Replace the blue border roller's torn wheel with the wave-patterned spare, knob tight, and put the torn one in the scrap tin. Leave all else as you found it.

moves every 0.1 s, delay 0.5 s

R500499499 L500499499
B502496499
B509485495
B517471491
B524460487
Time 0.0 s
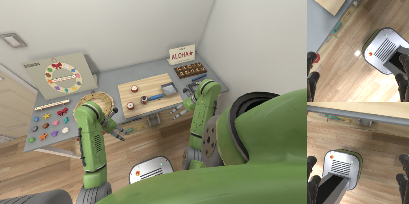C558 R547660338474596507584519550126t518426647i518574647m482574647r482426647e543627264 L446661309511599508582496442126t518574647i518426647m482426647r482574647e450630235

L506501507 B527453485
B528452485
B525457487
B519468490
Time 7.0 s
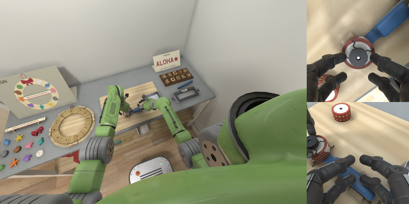C558 R478689366437569537551500586006t518489647i518511646m482510646r482489647e541625272 L450689349500600500592500461036t518526647i518474647m482474647r482526647e450613273

Rm500502501 Lt500490497i500515496m500515496r500485496
L500500500500499500500t500479490i500530486m500529486r500471486
L501500500500498500500t500467482i500543473m500542473r500458473
L501499500500497500500t500467481i500544471m500534477r500466477
L501499499500495500500t500465481i500546470
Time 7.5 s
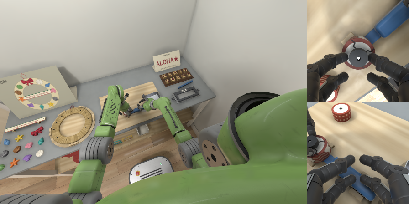C558 R478689366437569537551500586006t518489647i518511646m482511646r482489646e541625272 L450689349500600500592500461027t518522647i518478647m482478647r482522647e450613273

L501499499501491500500m500529481r500471481
L502499499501486500500t500466482
L502499499500483500500
L503499499500480500500
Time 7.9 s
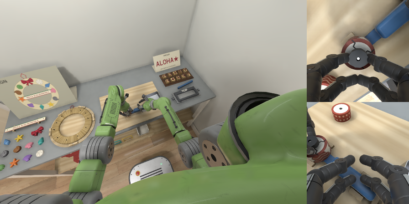C558 R478689366437569537551500586006t518489647i518511646m482511646r482489646e541625272 L450689349500600500593500464022t518519646i518481646m482495640r482505640e450613273

Rm500502501r500500501 L503499500500480500500
L502499500500487500500
hold
hold
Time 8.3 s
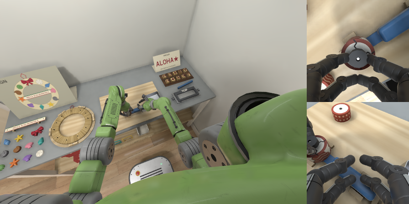C558 R478689366437569537551500586006t518489647i518511646m482511646r482489646e541625272 L451689349500600500598500478022t517519646i518481646m482495640r482505640e450614273

hold
hold
L499498500
hold
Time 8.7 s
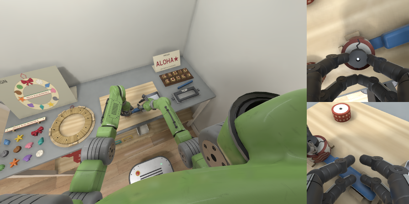C558 R478689366437569537551500586006t518489647i518511646m482511646r482489647e541625272 L452689349500600500600500499022t517519646i518481646m482495640r482505640e451615273

Rm500502501
hold
L500498499i499546470
Li499546470
L502498500501485500500i499546470
Rr500499501 L505499501501462500500i498546470
L508499502500445500500i498546470
L508498504500440500500i498546470
L507498506500439500500i498546470
L505498507501439500500i498546470
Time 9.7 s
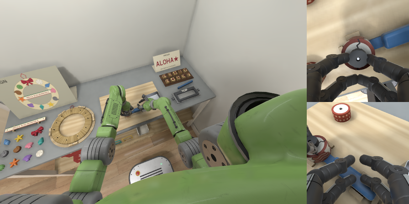C558 R478689366437569537551500586006t518489647i518511646m482511647r482489647e541625272 L452689349500600500600500501022t517519646i518481646m482495640r482505640e451615273

L503498508501439500500t501466482i498546470
L501498508500439500500i498546470
L499498509500438500500i498546470e500499510
Rm500501501 L497499508500439501500i498546470e500498509
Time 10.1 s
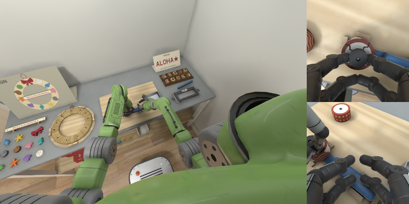C558 R478689366437569537551500586006t518489647i518511646m482511647r482489647e541625272 L455689350500600500570500571022t518519646i518481646m482495640r482505640e452617274

L495499507500439501500t501467482i498546470
L493498506500439500500i498546470
Rr500499500 L492498505501439500500i498546470
L491498503500439500500t500467482i498546470
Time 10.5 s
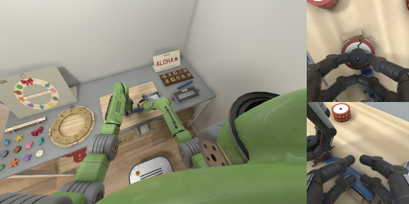C558 R478689366437569537551500586006t518489647i518511646m482511647r482489647e541625272 L456689354500600500488500599022t518519646i518481646m482495640r482505640e452619277

Rm500502501 L490498500500439500500i498546470
L490498498500439500500i498546470
L491498497500439500500i498546470
L492498495500439500500i498546470
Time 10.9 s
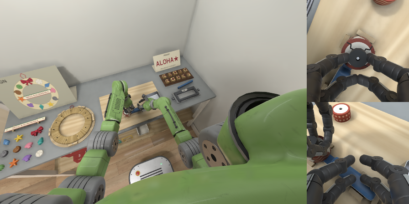C558 R478688366437569537551500586006t518489647i518511646m482511647r482489647e541625272 L454688357500600500415500553022t519519646i518481646m482495640r482505640e452619280

L493499493500439500500i498546470
L495499492500439500500i498546470
Rm500503501 L497499491500439500500i498546470
L499498490500440500500i498546470e500504493
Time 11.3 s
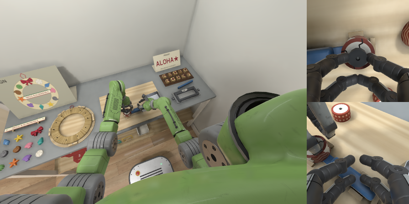C558 R478688366437569537551500586006t518489647i518511646m482510647r482488647e541625272 L450688357500600500406500467022t519519646i518481646m482495640r482505640e450622280

Rr500500501 L500499492500453500500i498546470
L501498496500476500500i498546470
Li499546470
L500499500500499499500i499546470
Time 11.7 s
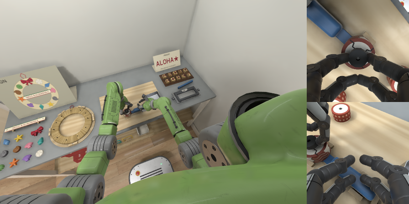C558 R478688366437569537551500586006t518489647i518511646m482511647r482489646e541625272 L448688355500600501467500406022t519519646i518481646m482495640r482505640e449625278

L500499500i499546470
Li499546470
hold
hold
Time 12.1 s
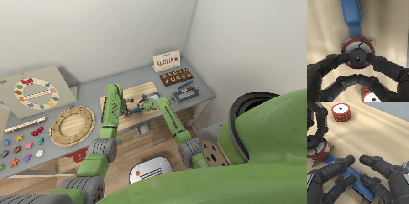C558 R478689366437569537551500586006t518489647i518511646m482511647r482489647e541625272 L447689352499600500521500402022t519519646i518481646m482495640r482505640e449627275

L501498499
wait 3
Rr500499500 L501499500500501500500t500482493i499526489m500516492r500484492
Rr500498500 L501499500500503500500t500501500i500501500m500501500r500499500
L500498500500506500500i500499500m500499500r500501500
Rm500502501 L500498501500511500500t500501500i500499500
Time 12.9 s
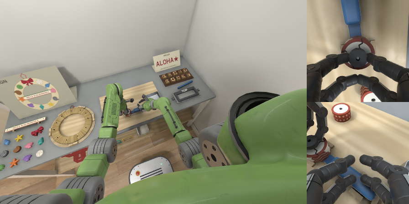C558 R478689366437569537551500586006t518489647i518511646m482511647r482489647e541625272 L448689352500600500521500402022t519519646i518481646m482495640r482505640e449627275

Rm500502501r500499501 L500499504500529500500t500501499i500499499m500499499r500501499
L501500507500548500500t500502500i500498500m500498500r500502500
L503500508500558500500t500503499i500497499m500497500r500503500
L504500508500559500500
L505500506500559500500t500501500i500499500m500494501r500506501
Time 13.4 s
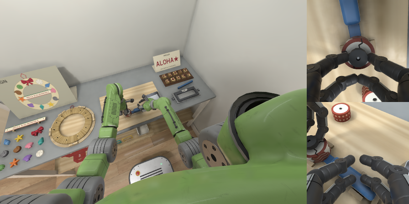C558 R478689366437569537551500586006t518489647i518511646m482511646r482489646e541625272 L448689352500600500516500401026t519521646i518479646m482493642r482506642e449627275

L507499505500560500500m500490504r500510504
L508499503500560500500t499500501i500500501m500488504r500512504
L509500501500560500500m500490504r500510504
Rr500499501e500502500 L509500499500559500500m500493502r500507502e504492501
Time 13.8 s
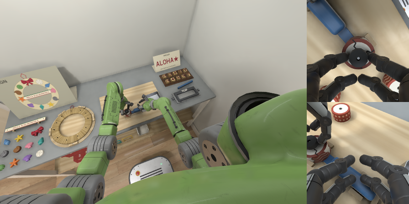C558 R478689366437569537551500586006t518489647i518511646m482511647r482489646e541625272 L448689355500600500457500410030t519523646i518477646m482491641r482509641e449625278

L509500497500559500500
L508499496500559500500
L507500494500559500500
L506499493500559500500
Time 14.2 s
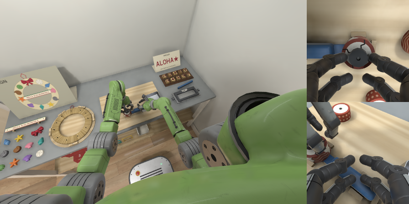C558 R478689366437569537551500586006t518489647i518511646m482511647r482489646e541625272 L451688358500600500403500475033t519524646i518476646m482482644r482518644e450622280

L504499491500560500500r500501500
L502500490500560500500
L500500490500559500500
L498500491500559500500
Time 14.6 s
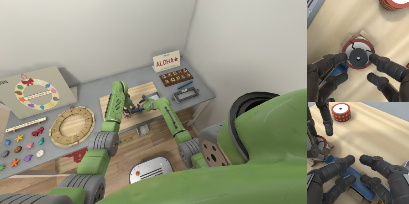C558 R478690366437569537551500586006t518489647i518511646m482511647r482489646e541626272 L455689357500600500419500558033t518525646i518475647m482476646r482524646e452621280

L496500491500560500500
L495499492500559500500
L494499493500559500500
L492500495500560500500
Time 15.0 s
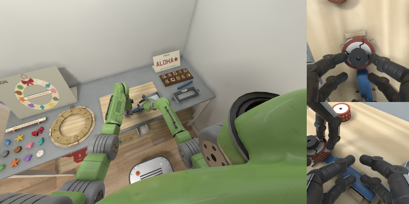C558 R478690366437569537550500586006t518489647i518511646m482511647r482489647e541626272 L457689353500600500492500600033t518525646i518475647m482476646r482525646e452620277

L491500498500560500500
L491500499500559500500
L491499501500555500500
L495500500500535500500
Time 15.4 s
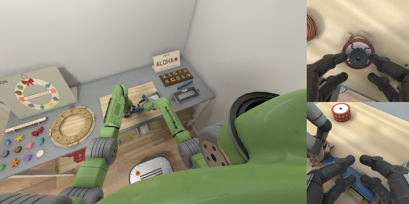C558 R478690366437569537550500586006t518489647i518511646m482511647r482489647e541626272 L455689350500600500571500570033t518525646i518475647m482476646r482525646e452619273

L498499500500514500500
hold
hold
hold
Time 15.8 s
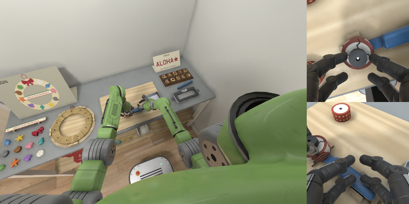C558 R478690366437569537551500586006t518489647i518511646m482511647r482489647e541626272 L452689349500600500600500490033t518525646i518475647m482476646r482525646e450617272

hold
L500501500
hold
hold
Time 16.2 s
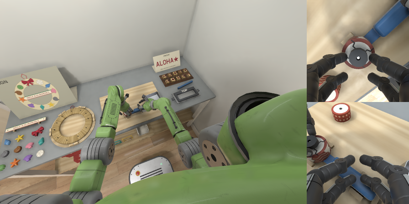C558 R478690366437569537551500586006t518489647i518511646m482511647r482489647e541626272 L450689349500600500591500459033t518525646i518475647m482476646r482525646e450616273

L500500499
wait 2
L501499500500499500500t500495500i500505500m500504500r500495500
L501499499500498500500
L501499499500496500500t500495500i500505500m500505500
L501500499500495500500t500501500i500501500m500505500r500495500
L502500499500492500500t500496499i500506498m500504499r500496499
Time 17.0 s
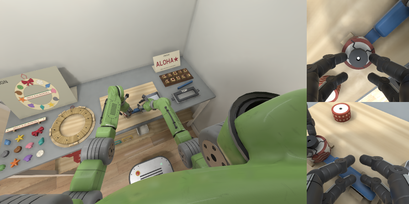C558 R478690366437569537551500586006t518489647i518511646m482511647r482489647e541626272 L450690349500600500591500460033t518525646i518475647m482476646r482525646e450616273

Rr500498502 L503499499500485500500t500490497i500515495m500512496r500487496
L505499498500468500500t500483493i500524490m500519491r500480491
L508499499500451500500t500483493i500526489m500519491r500481491
L509500501500443501500t500481493i500527489m500514494r500486494
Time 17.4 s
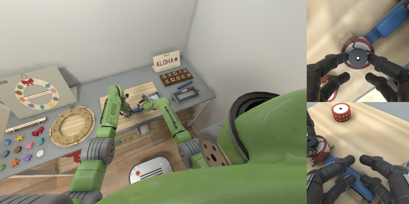C558 R478690366437569537551500586006t518489647i518511646m482511647r482489647e541626272 L450690349500600500593500463027t518521647i518478647m482480646r482521646e450616273

L508499503500441500500t500482493m500510496r500491496
Rr500497501 L507499504500442500500i500526490
L507499506500441500500t500483494i500524491m500508497r500492497
L505499507500441500500t501485494i500523491m500506497r500494497
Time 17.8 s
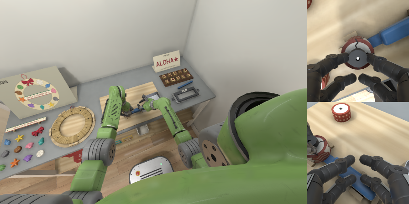C558 R478690366437569537550500586006t518489647i518511646m482511647r482489647e541626272 L452690349500600500600500498023t518519646i518480646m482493641r482506641e451617272

R500504498m500501500 L503499508501441500500t501486495i500522492m500505498r500495498
L501500508501441500500t500488496i500520493m500503499r500497499
L500500508500441500500t500489496i500518493m500502499r500498499
Rm500501501 L498499508500441500500t500490496i500517494m500501500r500499500
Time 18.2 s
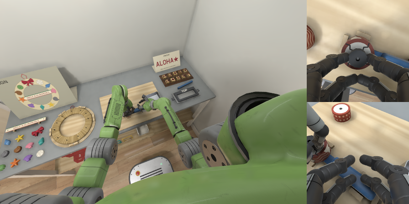C558 R478690366437569537551500586006t518489647i518511646m482511647r482489647e541626272 L455690350500600500567500574023t518519646i518480647m482494641r482506641e452620273

Rr500497501 L496499507500441500500t500490497i500515495m500499500r500501500
L494500506500442500500
L493500505500441500500t500490497i500514495
L492499503500441500500
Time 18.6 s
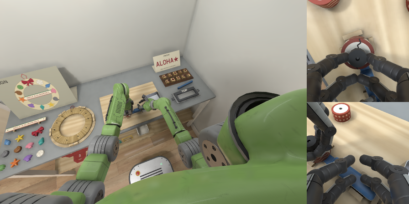C558 R478690366437569537551500586006t518489647i518511646m482511647r482489647e541626272 L457690354500600500487500599023t518519647i518480647m482494642r482506642e452621276

L491500501500441500500
L491499500501441500500
L492499498500441500500
L492500495500441500500
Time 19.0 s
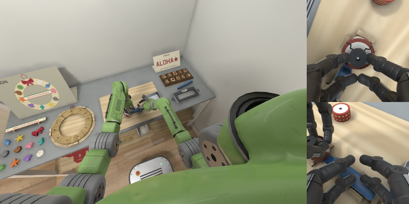C558 R478690366437569537551500586006t518489647i518511646m482511647r482489647e541626272 L455689357500600500417500555024t518520647i518480647m482492642r482508642e452622280

L493500494500442500500
L495500493500442500500
L496500491500441500500
L498499491500441500500i500513496m500500501
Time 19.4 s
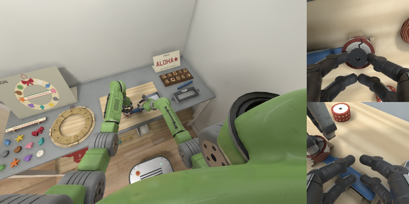C558 R478690366437569537551500586006t518489647i518511646m482511647r482489647e541626272 L451689357500600500404500472024t518520647i518480647m482492642r482508642e450624280

Rr500498501 L500500491500445500500
L500500494500465500500r500500501
L500500498500487500500
Lt500491497i500512496m500499500r500501501
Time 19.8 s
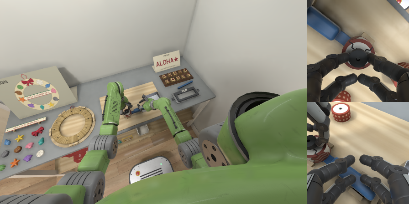C558 R478690366437569537551500586006t518489647i518511646m482511647r482489647e541626272 L448689355500600500458500409024t518520647i518480647m482492642r482508642e449627278

Lt500492497m500498500r500502500
Lt500494498i500508498r500502500
Lt500498499i500503499m500500501r500501500
Rm500502500 L500500500500502500500t500501500i500499500m500501500r500499500
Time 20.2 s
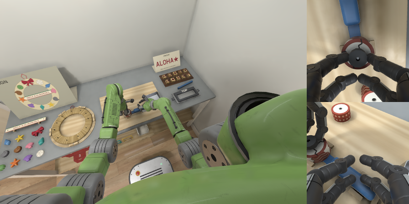C558 R478690366437569537551500586006t518489647i518511646m482511647r482489647e541626272 L448689352500600500520500402024t518520647i518480647m482492643r482508643e449630275

L500500500500506500500t500501500i500499500m500500499r500500501
L500500501500512500500t500501500i500498500m500498500r500501500
L500500504500529500500t500502500i500498500m500497500r500503500
L501499507500548500500t500505500i500494500m500491502r500508501
Rm500501501 L503499508500558500500i500495500m500488502r500512502
L504499508501559500500t500502499i500498499m500489502r500511502
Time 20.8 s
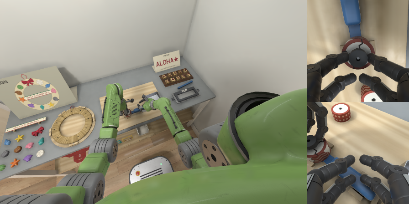C558 R478690366437569537551500586006t518489647i518511646m482511647r482489647e541626272 L448689352500600500519500402026t518521647i518479647m482491644r482509643e449629275

L506499506500560500500i500501500m500492502r500508502
Rm500501501 L507499505500560500500t500499499m500495501r500505501
L508499503500559500500t500499500i500501500m500497501r500503501
L509500501500559500500
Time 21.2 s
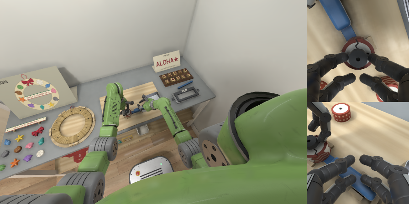C558 R478690366437569537551500586006t518489647i518511646m482511646r482489646e541626272 L448690354500600499478500403032t518524647i518476647m482488644r482512644e449628277

L509500499500560500500
L509500497500560500500
L508499495500560500500
L507500494500559500500
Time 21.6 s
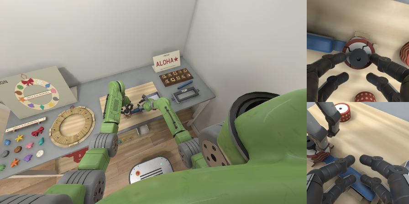C558 R478690366437569537551500586006t518489647i518511646m482511647r482489646e541626272 L450689357500600500411500455035t518526646i518474647m482477646r482523646e450625280

L506500493500559500500
L504500491500560500500
L502500490500560500500
Re500502500 L500499490500559500500e499495492
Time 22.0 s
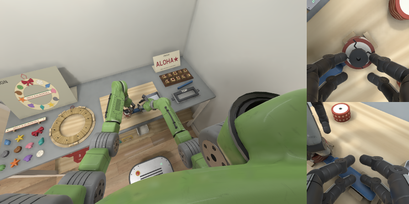C558 R478690366437569537551500586006t518489647i518511646m482511647r482489647e541626272 L454689357500600500408500540034t518525646i518475647m482475647r482524647e452624280

L498499491500559500500
L496500491500560500500
L494501492499560500500
L493499494499560500500
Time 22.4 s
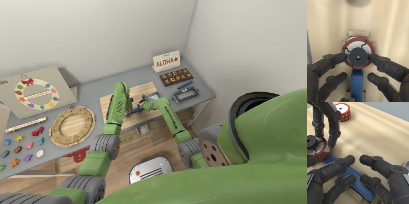C558 R478690366437569537551500586006t518489647i518511646m482511647r482489647e541626272 L457689354500600500472500596034t518525646i518475647m482475647r482524647e452624277

L492499495500560500500
L491500497500560500500
L491500499500560500500
L491499501500555500500
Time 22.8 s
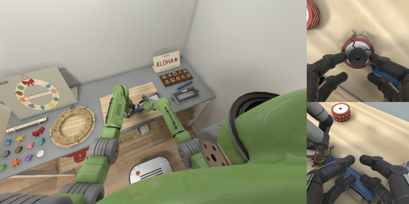C558 R478691366437569537551500586006t518489647i518511646m482511647r482489647e541627272 L456690351500600500555500583034t518525646i518475647m482475647r482524647e452623273

L494499500500535500500
L498499500500513500500
Rr500499501
L500500500500500500500
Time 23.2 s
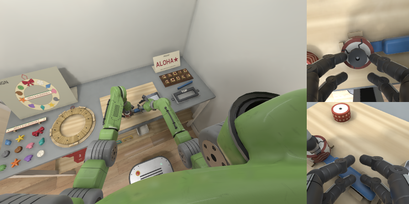C558 R478691366437569537551500586006t518489647i518511646m482511647r482489647e541627272 L453690349500600500599500510034t518525646i518475647m482475647r482524647e451621272

hold
Lt500498500i500503500m500503500r500497500
L501500499500499500500t500495500i500505500m500505500r500495500
Rm500501500 L501500499500498500500i500505500
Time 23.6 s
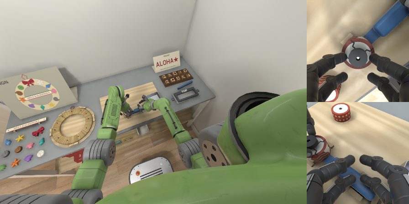C558 R478691366437569537551500586006t518489647i518511646m482511647r482489647e541627272 L450690349500600500591500458034t518525646i518475647m482475647r482524647e450620272

L500500499500497500500t500495500i500505500m500505500r500495500
L501500499500495500500t500499500i500502500m500501500r500499500
Rr500498501 L501500499500491500500t500493498i500511497m500509497r500491497
L502500499500485500500t500487495i500520492m500518493r500482493
L505499498500468500500t500483493i500525489m500522490r500478490
